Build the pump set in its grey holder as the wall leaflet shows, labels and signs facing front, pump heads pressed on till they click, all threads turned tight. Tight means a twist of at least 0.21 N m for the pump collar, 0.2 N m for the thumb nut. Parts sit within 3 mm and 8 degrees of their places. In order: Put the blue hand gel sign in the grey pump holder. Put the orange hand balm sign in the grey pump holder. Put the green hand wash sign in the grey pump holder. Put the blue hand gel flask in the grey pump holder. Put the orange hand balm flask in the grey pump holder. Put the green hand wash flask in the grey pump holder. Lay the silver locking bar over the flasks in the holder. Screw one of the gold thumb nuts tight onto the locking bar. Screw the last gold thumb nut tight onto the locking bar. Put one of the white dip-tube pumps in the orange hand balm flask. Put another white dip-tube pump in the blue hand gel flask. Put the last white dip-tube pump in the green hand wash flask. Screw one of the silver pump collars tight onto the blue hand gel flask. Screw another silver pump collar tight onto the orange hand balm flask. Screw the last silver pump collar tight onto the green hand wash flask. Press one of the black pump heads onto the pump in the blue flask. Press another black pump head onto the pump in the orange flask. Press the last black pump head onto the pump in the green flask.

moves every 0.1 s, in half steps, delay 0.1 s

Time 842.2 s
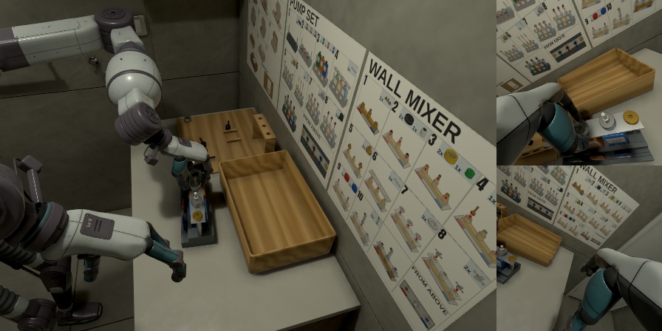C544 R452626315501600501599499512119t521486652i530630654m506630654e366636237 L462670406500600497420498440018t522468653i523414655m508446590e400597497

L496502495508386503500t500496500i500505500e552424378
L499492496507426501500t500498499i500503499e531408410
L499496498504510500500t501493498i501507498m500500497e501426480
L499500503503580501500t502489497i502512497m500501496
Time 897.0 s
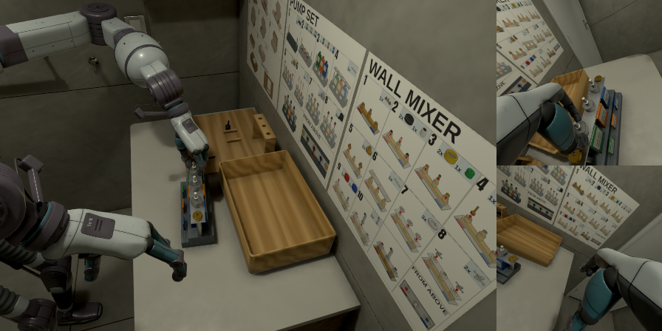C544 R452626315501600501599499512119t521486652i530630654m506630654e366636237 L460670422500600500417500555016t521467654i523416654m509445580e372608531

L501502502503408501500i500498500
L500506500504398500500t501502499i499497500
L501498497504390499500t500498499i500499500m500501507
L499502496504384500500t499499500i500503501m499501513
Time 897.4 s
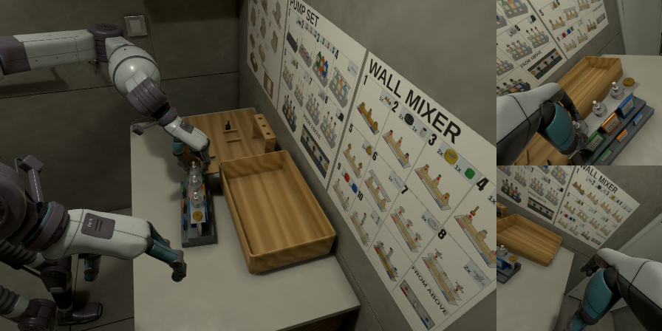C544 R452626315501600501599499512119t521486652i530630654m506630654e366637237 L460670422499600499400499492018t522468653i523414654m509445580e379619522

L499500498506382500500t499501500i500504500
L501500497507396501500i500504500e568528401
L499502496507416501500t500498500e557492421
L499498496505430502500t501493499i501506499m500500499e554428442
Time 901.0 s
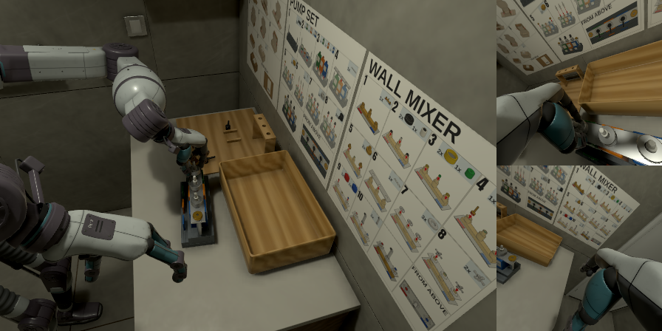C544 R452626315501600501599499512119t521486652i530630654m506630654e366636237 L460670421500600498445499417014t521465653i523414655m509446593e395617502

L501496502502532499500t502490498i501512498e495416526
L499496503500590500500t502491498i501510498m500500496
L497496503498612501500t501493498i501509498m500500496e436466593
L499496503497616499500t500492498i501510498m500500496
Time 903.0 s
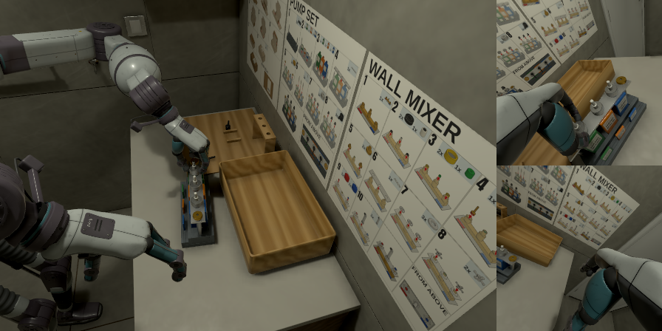C544 R452626315501600501599499512119t521486652i530630654m506630654e366637237 L460670422499600499401499515015t526466652i523416654m509446580e374617527

L499500496506384500500t496500500i500499500
L499500496506386500500t497495499i500505499m500500508e574526399
L499500498507404501500t500490498i501511498m500499497
L501498497505422502500t500502501i500498501m500500502e556472430
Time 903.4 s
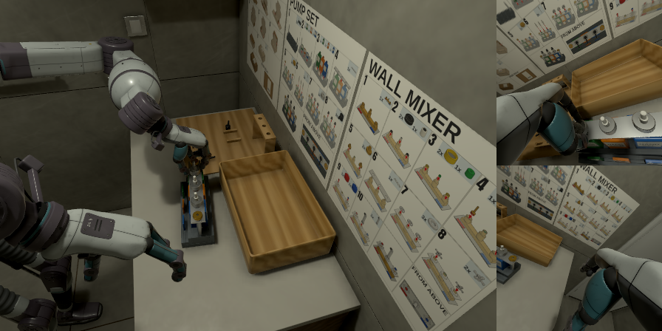C544 R452626315501600501599499512119t521486652i530630654m506630654e366636237 L460670422500600498426499432015t521466653i523415654m508446591e390624507

L499502496503432503500t501498500i500501500m500500502e556416445
L500496500504472500500t502495499i501505499m501500500e534392478
L501494502503540501500t501490498i501510498m500500496e492416529
L499498503500592500500
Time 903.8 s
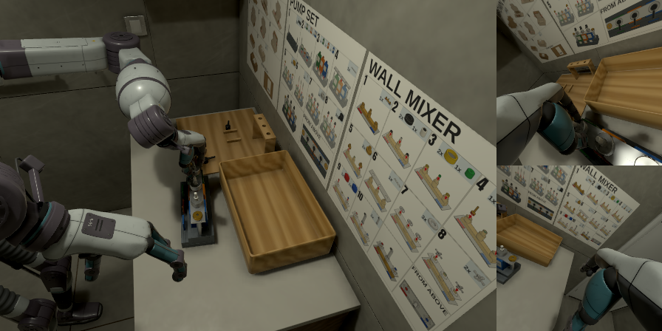C544 R452626314501600501599499512119t521486652i530630654m506630654e366636237 L460670421501600500450500413013t522464653i523415654m509446590e395608504

L497496503497614499500t500490498i501510498m500500496e435468595
L499496503497616499500m500500496
L499498503497614499500t497491498i502510498m500500496e422482590
L501498502495608498500t494491498m500500496
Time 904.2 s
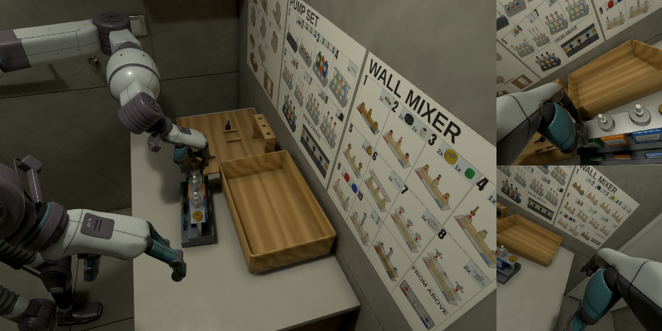C544 R452626315501600501599499512119t521486652i530630654m506630654e366637237 L460670421499600502404500473011t526463653i523416654m509446585e383603521

L501496502495596498500e438482561
L501498504493584499500t494491497m500500497e455474544
L505496507496576500500
L507496508496572500500m500499498
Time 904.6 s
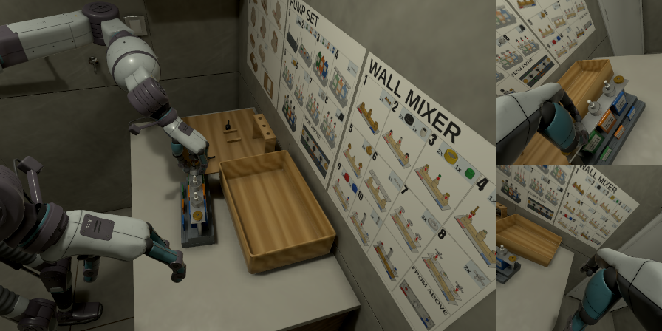C544 R452626314501600501599499512119t521486652i530630654m506630654e366637237 L459671420500600501407499538008t527461653i524420654m509446581e374598529

L507496508496568500500m500499498e487492512
L507496508496558500500t494495499i500505499m500499499
L507498506497516499500t498498500i500502500e495520504
L506500504498470501500t501500500i501500500m500501501e491548506
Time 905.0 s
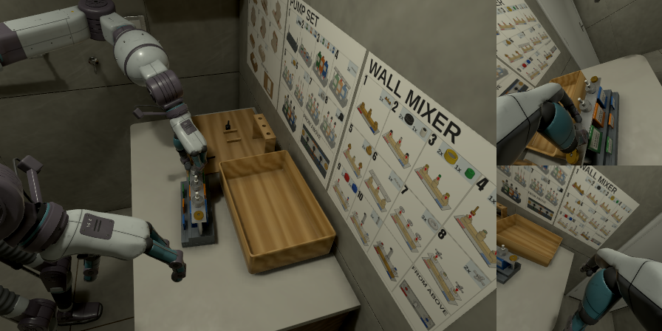C544 R452626315501600501599499512119t521486652i530630654m506630654e366637237 L459670421500600501430499571008t526461652i524420654m509445579e373597530

L502502506501442502500t500501500i501500500e494568500
L504502505500426500500i500499500e501586491
L503504503502414499500t498500499i499499499e514590475
L501504504502406499500t499501499i499498499
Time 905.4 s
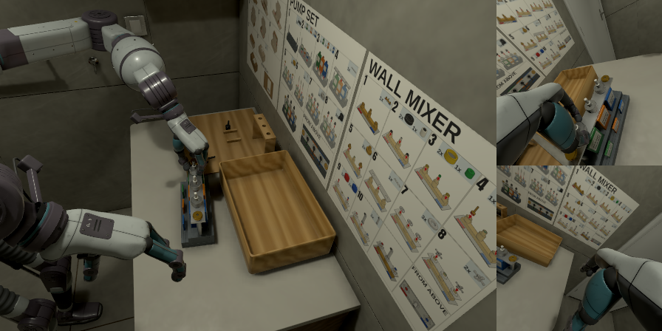C544 R452626315501600501599499512119t521486652i530630654m506630654e366636237 L460670421499600500410499544011t528464653i525418654m509446580e372610530

L502500499504396500500t499501499i499498499
L500502500504388500500t495499500i499499500m500500513
L499500496506384500500t496494499i500504500m500500511e579526406
L499500496507388501500t497490498i501509499m500499504
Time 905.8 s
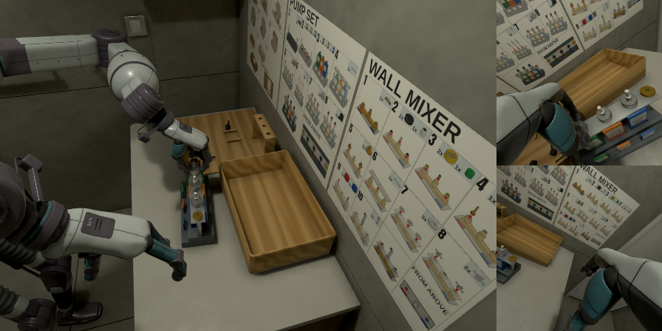C544 R452626315501600501599499512119t521486652i530630654m506630654e366636237 L460670422500600497407499463014t524465652i523415654m509447587e384622516

L500500496507406501500t500489498i501511498m500500496e565516409
L500502496505424502500t503489498e556468430
L497500497505432502500t505490498m500500496e554408446
L496498501503450503500i500509498m500500496e541408462
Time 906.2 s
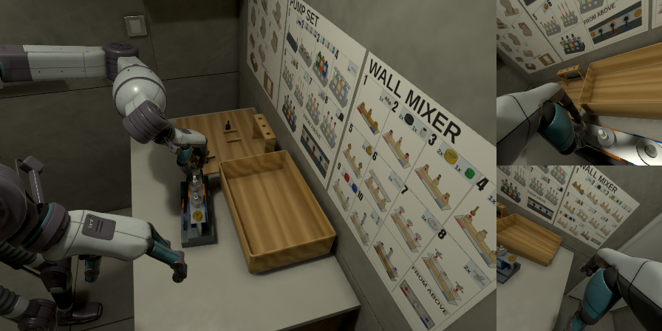C544 R453626314501600501599499512119t521486652i530630654m506630654e366636237 L461670421501600498447499415012t521464653i524417654m509446586e396616501

L496498501503476503500t503492499i500507499m500500496
Lt500496499i500503499m500500496
Lt499495499i500505499m500499497
Lt500494498i501507498
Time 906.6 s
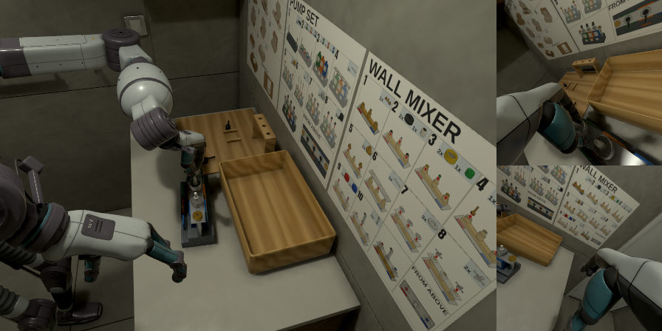C544 R452626315501600501599499512119t521486652i530630654m506630654e366637237 L460670421501600500462500408012t525463653i523416654m509446581e398611499

L498498501498528501500t500492498i501508499m500498499e487484522
L498498501498572501500t500490497i501509498m500499499
L497496503497606499500t499491498e443462590
L495496504497616499500i501510498
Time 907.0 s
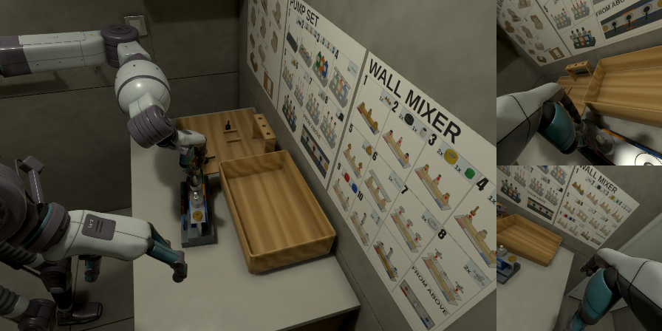C544 R452626314501600501599499512119t521486652i530630654m506630654e366636237 L460670421500600500443500418012t525463653i523416654m509444579e395608504

L497494503497616499500e423476598
L498496501496616500500
L500494500495608498500e426488579
L500496500492596497500e440482561
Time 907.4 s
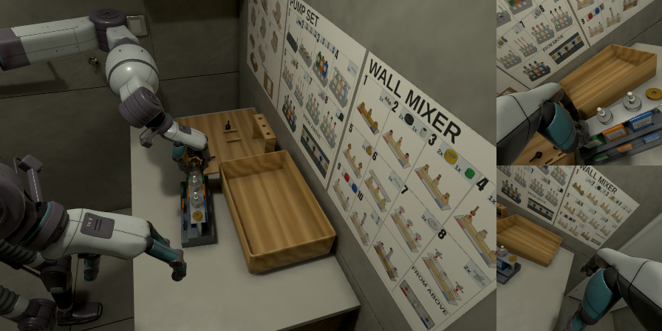C544 R452626315501600501599499512119t521486652i530630654m506630654e366636237 L460670422499600502400499494012t527462653i523416654m509444579e379602524

L500496500493588499500e455472544
L503494501495580498500
L504494505495572498500t495493498i501510498
L505496507495568498500e489492509
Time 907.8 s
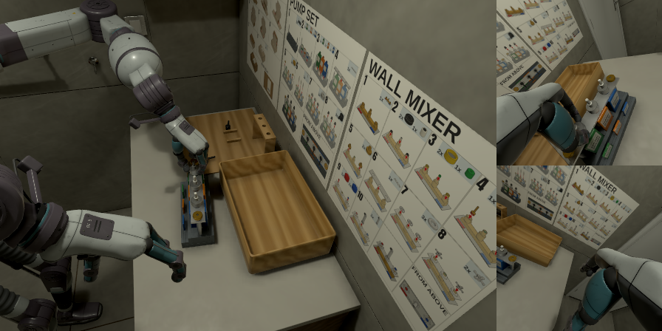C544 R452626314501600501599499512119t521486652i530630654m506630654e366637237 L459670421499600502414499551009t529461653i523419654m509444579e373598530

L507494506495554498500t496495499i501505499e493500505
L507496506497508499500t499499500i500501500e493526505
L506500504500462500500t500501500i500498500e493554505
L504502505500438500500t499501500e496570500
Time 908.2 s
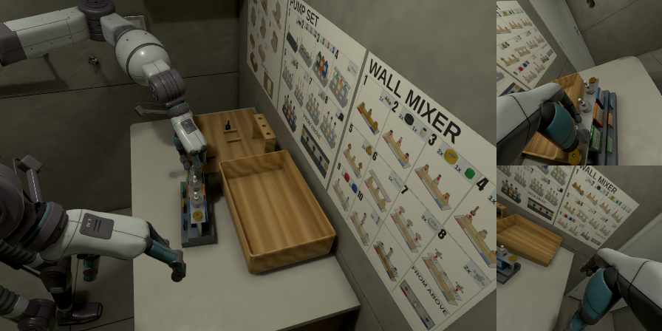C544 R452626315501600501599499512119t521486652i530630654m506630654e366637237 L459670421499600500426499567009t530461653i523420654m509444579e372602531

L503500503502426499500t499501500i500498500e502590488
L501502504502414499500t499501500e515586472
L501502502504404499500t498502500i499498500
L499502498504394499500t499503500
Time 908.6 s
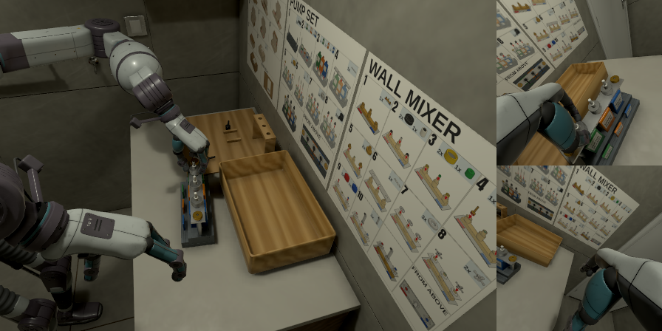C544 R452626315501600501599499512119t521486652i530630654m506630654e366636237 L460670422499600499403499526013t529463653i523416654m509444579e373615529

L499500496504388500500t493499500i500502500m500501514
L499500496505386502500t494493499i501507499m500501511e580526403
L499500496507392501500t495488498i501512498m500500505
L499500496507410501500t499489497m500500496e562508413
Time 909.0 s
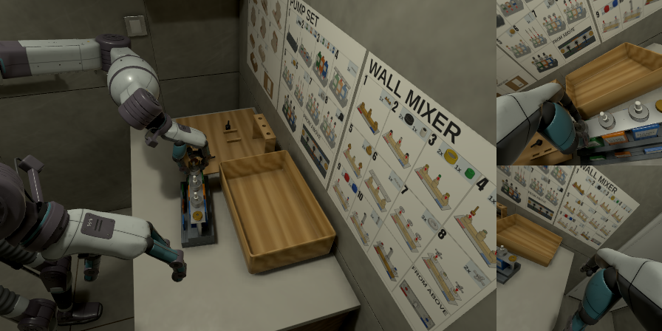C544 R452626315501600501599499512119t521486652i530630654m506630654e366636237 L460670422500600497413498451013t524464653i523415655m509446589e384622515

L499500496507426501500t502488497e556452435
L497498499505438502500t504489497m500500496e553398450
L498498501503492501500i501511497m500500496e523398493
L501498502501560502500
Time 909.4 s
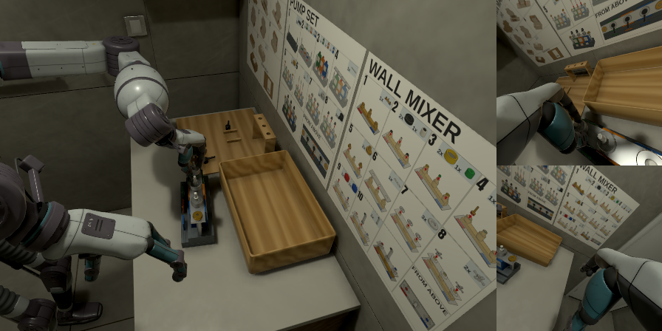C544 R452626315501600501599499512119t521486652i530630654m506630654e366636237 L460670421501600499453500412012t522463653i523416655m509446584e396615501

L499498503500604500500m500500497e446456584
L497498503498616501500
L499496503497616499500m500499498e424478595
L502498499495614498500
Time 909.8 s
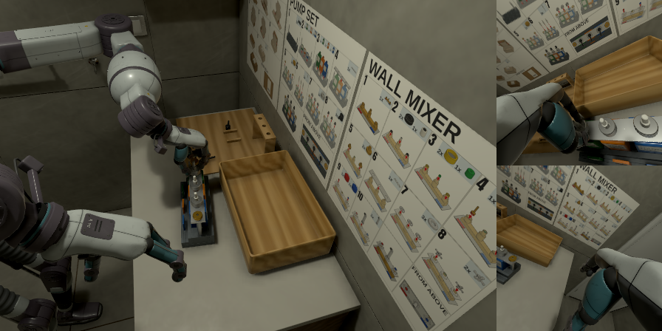C544 R452626315501600501599499512119t521486652i530630654m506630654e366637237 L459670422499600501409500460012t526463653i523416654m509445580e385603518

L501496497495604498500e430488573
L501496497495594498500t496490498m500499499e444478553
L502496499495584498500e459472538
L503496501493564499500
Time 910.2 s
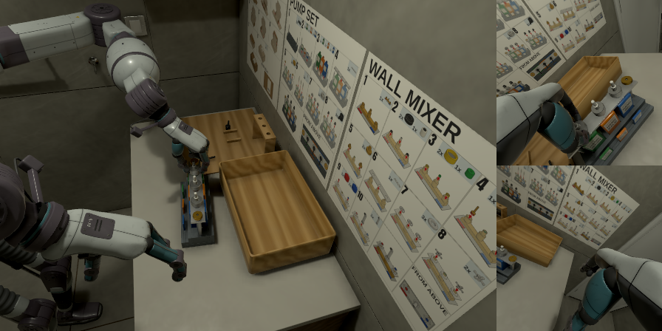C544 R452626315501600501599499512119t521486652i530630654m506630654e366636237 L459670421499600502404499528011t528462653i523417654m509444579e375598528

L504496505496540500500
L506494504497526499500
R503502501 L501502502500498500500
L500502500500488500500
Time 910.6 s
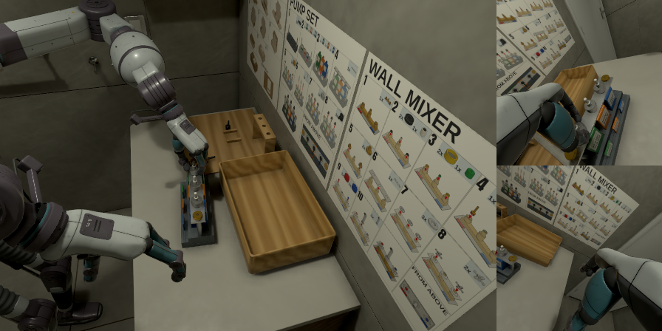C544 R452626315501600501599499512119t521486652i530630654m506630654e366637237 L459670421499600501415499552010t529462653i523419654m509444579e373598530

R500502500
hold
hold
Lt496493498i501507499
Lt498497499i500503499
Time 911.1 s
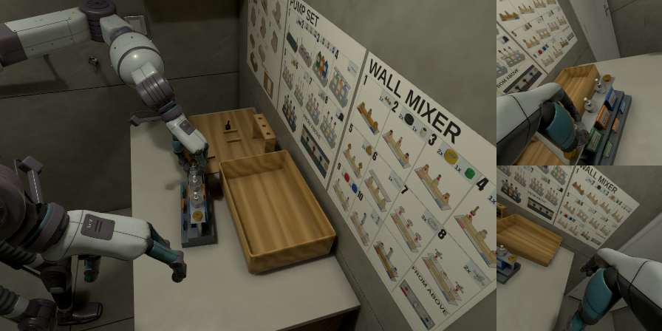C544 R452626315501600501599499512119t521486652i530630654m506630654e366637237 L459671421499600501412499547011t527462653i523418654m509444579e373598530

Lt500501500i500500499
Li500499500
Lt500501500
Lt499501500i500499500
Lt499503500i500498500
Lt499504500i500497500
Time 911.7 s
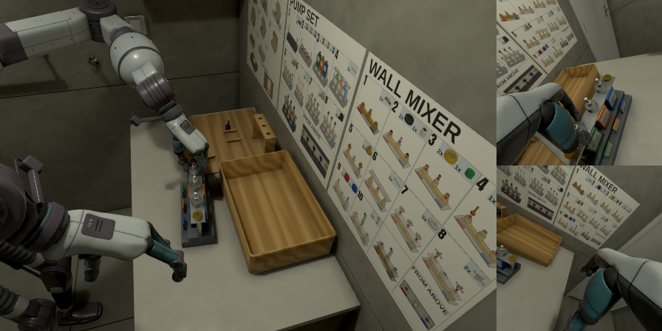C544 R452626315501600501599499512119t521486652i530630654m506630654e366637237 L459671421499600501412499547014t528464653i523416654m509444579e373598530

hold
L500500500t498503500m500501503
Lt496504500m500500507
Lt496503500m500500507
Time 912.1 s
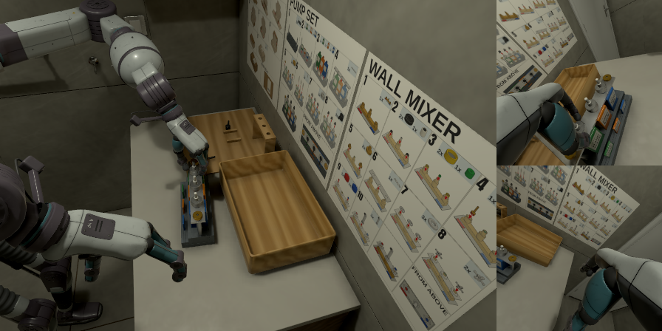C544 R452626315501600501599499512119t521486652i530630654m506630654e366637237 L459671421499600501412499547019t526468653i523413654m509444580e373598530

Lt496503500m499500507
Lm499501506
Li499500501m500501506
L500500500500496500500m500500503
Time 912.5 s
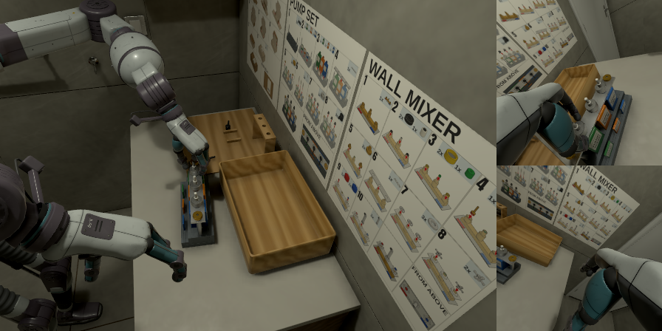C544 R452626315501600501599499512119t521486652i530630654m506630654e366637237 L459671421499600501412499547022t522471653i523413654m508445590e373599530

L500502500500470500500m500500502e503530497
L499502503500438500500m500500502
R500500500 L499504503500414500500
L500500500502402499500
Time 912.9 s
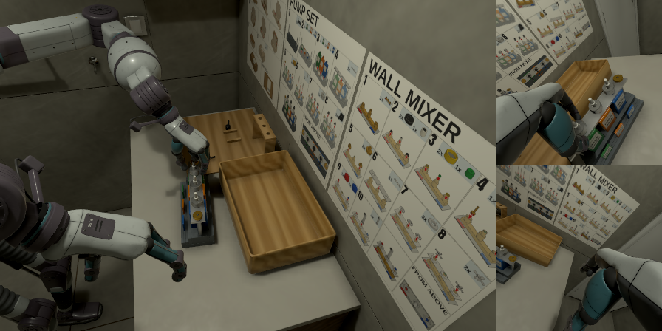C544 R452626315501600501599499512119t521486652i530630654m506630654e366637237 L459671422499600500402499520022t522471653i522413655m509446592e374603529

L502502499504398499500e564516435
L502502499504398500500e572500421
L502500499504424500500
L502498499506462500500e532490461
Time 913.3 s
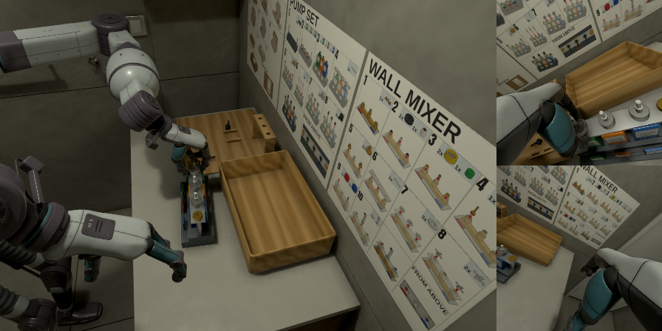C544 R452626314501600501599499512119t521486652i530630654m506630654e366637237 L460671422500600498414499448022t522471653i522413655m509446593e387606515

L499502503
L500500504
hold
L503500501
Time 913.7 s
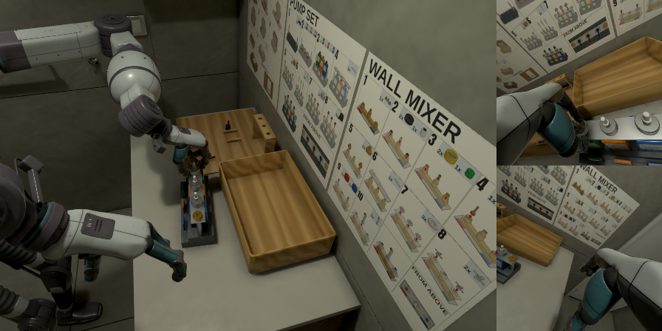C544 R452626315501600501599499512119t521486652i530630654m506630654e366637237 L460671422500600500417501444022t522471653i522413655m509446593e389605513

L502500499i500502500
Lt500496500i501505500
Lt500495500i501507500
Li501507500
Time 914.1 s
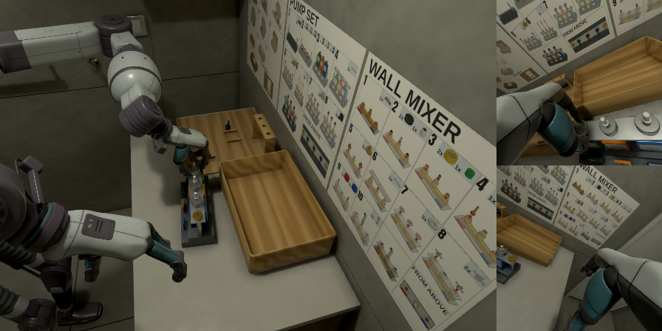C544 R452626315501600501599499512119t521486652i530630654m506630654e366637237 L460671422500600501417501445017t522469653i523417655m509445593e389605513

Lt499496500i500502500
Lt500494499i501507498m500500499
Lt501485496i502516495m500500496
Lt502476492i504525491
Lt502475492i504525491m500500496
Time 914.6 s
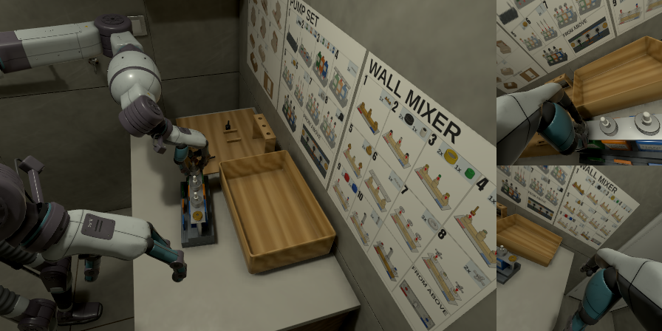C544 R452626315501600501599499512119t521486652i530630654m506630654e366637237 L460671422500600501417501445014t522467653i523420655m509445591e389605513

Lt502475492i504526491m500500496
Lm500500496
Lm500500496
Lm500500496
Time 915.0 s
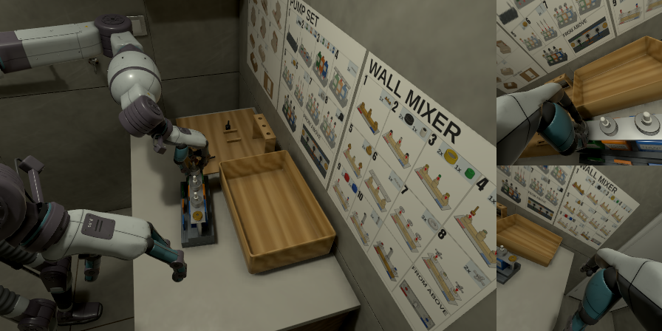C544 R452626315501600501599499512119t521486652i530630654m506630654e366637237 L460671422500600501417501445013t522466653i523420655m509445585e389605513

hold
L500498500498508501500m500500496
L500498500498518501500
L501498502500526500500
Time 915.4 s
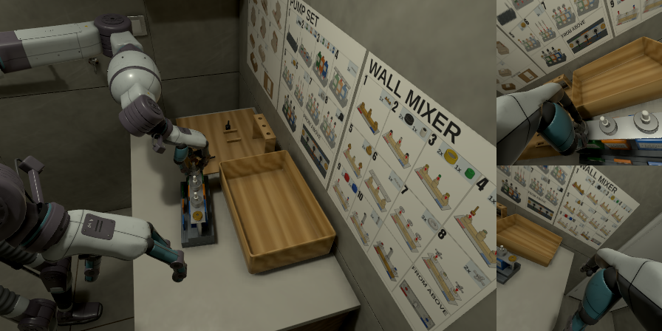C544 R452626315501600501599499512119t521486652i530630654m506630654e366637237 L460671422500600500414500450013t522466653i523420655m509445581e388605514

L498498501499528498500m500499498
L498498501497530499500e478492526
L500498500498530501500
L500498500498530501500
